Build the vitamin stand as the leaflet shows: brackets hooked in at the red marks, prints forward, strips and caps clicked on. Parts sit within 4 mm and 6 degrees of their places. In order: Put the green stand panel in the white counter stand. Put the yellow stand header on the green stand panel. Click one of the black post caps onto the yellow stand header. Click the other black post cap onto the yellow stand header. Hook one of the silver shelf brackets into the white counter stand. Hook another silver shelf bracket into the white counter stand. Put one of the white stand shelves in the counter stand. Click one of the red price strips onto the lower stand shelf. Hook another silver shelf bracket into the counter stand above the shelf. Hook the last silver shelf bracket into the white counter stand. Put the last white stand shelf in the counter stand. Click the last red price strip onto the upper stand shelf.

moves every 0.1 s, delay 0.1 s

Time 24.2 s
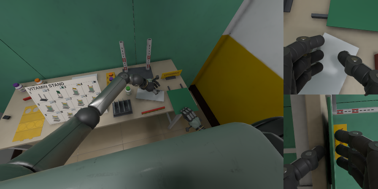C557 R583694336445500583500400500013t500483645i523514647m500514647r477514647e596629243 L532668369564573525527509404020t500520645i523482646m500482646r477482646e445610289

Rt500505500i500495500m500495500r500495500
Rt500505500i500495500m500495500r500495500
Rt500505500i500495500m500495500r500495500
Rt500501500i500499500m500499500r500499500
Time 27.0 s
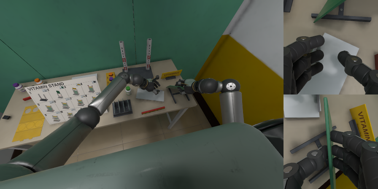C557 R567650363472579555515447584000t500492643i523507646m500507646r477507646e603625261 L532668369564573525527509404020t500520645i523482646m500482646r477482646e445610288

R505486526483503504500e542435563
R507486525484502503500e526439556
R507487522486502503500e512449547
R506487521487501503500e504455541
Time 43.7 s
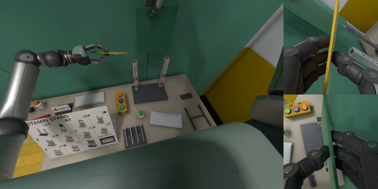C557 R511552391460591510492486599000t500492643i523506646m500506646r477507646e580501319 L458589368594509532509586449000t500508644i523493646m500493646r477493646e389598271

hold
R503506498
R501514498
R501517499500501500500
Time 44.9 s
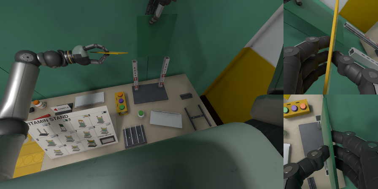C557 R512560391460591511493485599000t500492643i523506646m500506646r477507646e585506320 L457589368594509532509586449000t500508644i523493646m500493646r477493646e388598271

R500499499
R500499498
hold
hold
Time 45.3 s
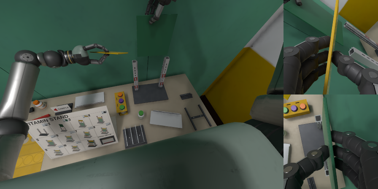C557 R512560391460591511493485599000t500491644i523506646m500506646r477506646e585506320 L458589368594509532509586449000t500508644i523493646m500493646r477493646e388598271

hold
R499501498500500499500
R498503497499499499500
R496505496499498499500
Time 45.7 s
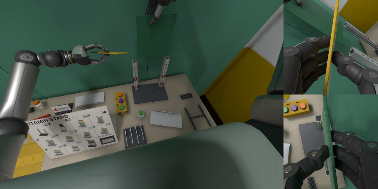C557 R511560391460591510492485599000t500491644i523506646m500506646r477506646e584506320 L457589368594509532509586449000t500508644i523493646m500493646r477493646e388598271

R495506495499497499500
R496505496
R498503497500498499500
R499501497
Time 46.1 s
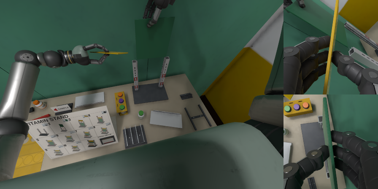C557 R509563390461592508489487599000t500491644i523506646m500506646r477506646e583506321 L458589368594509532509586449000t500508644i523493646m500493646r477493646e388598271

R500500497500500500500
R501499498
hold
R500499498
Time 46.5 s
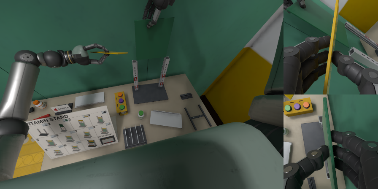C557 R509564390461592507488487598000t500491644i523506646m500506646r477506646e582507322 L458589368594509532509586449000t500508644i523493646m500493646r477493646e388598271

R496499497500500498500
R493499497500500496500
R493500497501500496500
R496503498501500497500
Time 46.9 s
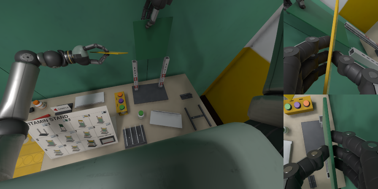C557 R507564389464593507488487598000t500491644i523506646m500506646r477506646e579506322 L457589368594509532509586449000t500508644i523493646m500493646r477493646e388598271

R499505498
R501506498
R500504498
R499503498
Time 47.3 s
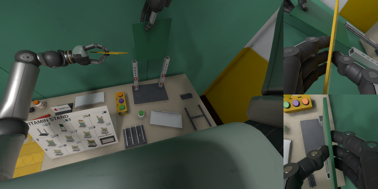C557 R506567389466594508487487598000t500491644i523506646m500506646r477506646e578506323 L458589368594509532509586449000t500508644i523493646m500493646r477493646e388598271

R500502498500500501500
R503501498499500502500
R505501499499500502500
R505501499500500502500
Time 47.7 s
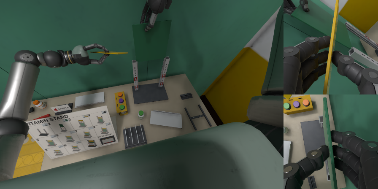C557 R507567389464593507488488598000t500491644i523506646m500506646r477506646e580507323 L458589368594509532509586449000t500508644i523493646m500493646r477493646e388598271

R505502499500500502500
R506502499500500502500
R505502499500500502500
R503502499500500502500
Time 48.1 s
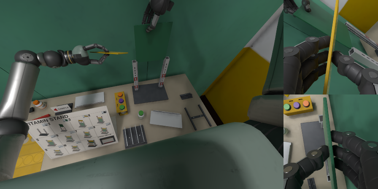C557 R509569390461592507488487598000t500491644i523506646m500506646r477506646e583509323 L458589368594509532509586449000t500508644i523493646m500493646r477493646e388598271

R502501498
hold
hold
hold
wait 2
